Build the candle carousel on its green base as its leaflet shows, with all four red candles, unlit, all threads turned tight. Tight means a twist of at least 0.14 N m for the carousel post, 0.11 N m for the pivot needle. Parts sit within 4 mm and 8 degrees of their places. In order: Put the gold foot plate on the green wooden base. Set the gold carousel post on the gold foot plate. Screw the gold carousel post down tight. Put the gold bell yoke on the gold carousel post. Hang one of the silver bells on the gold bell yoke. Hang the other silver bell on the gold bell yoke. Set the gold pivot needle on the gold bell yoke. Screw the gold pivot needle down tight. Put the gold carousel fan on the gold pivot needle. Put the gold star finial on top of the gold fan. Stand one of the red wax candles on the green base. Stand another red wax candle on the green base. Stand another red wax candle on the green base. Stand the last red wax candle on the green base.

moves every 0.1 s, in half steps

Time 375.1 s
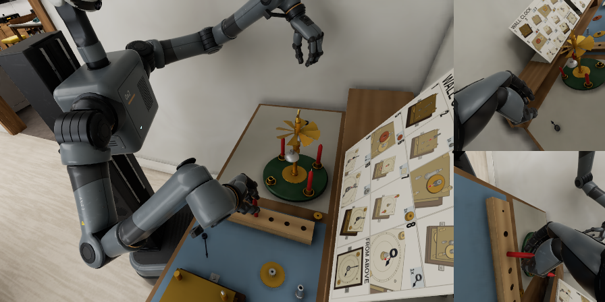C541 R497634346556582510483500599017t517529623i525562625m506562625r487540566e400633323 L551586452500600500436500577015t517469623i525437624m506437624r487459567e467576512

R498502499t500503500i500495500m500495500
Rt500504500i499495500m500495500
Ri499495500m500495500
Rt500504500i499494500m500495500
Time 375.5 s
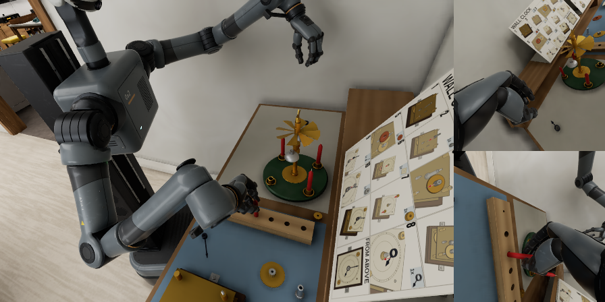C541 R497634346556582510483500599008t517532624i524557625m506557625r487540566e400633323 L551586452500600500436500577015t517469623i525437624m506437624r487459567e467576512

Rt500499500i499494500m500499500
Rt501505499i500498499m500498499
Rt501511497i500497498m500496498r500500498
Rm500497498r500500497
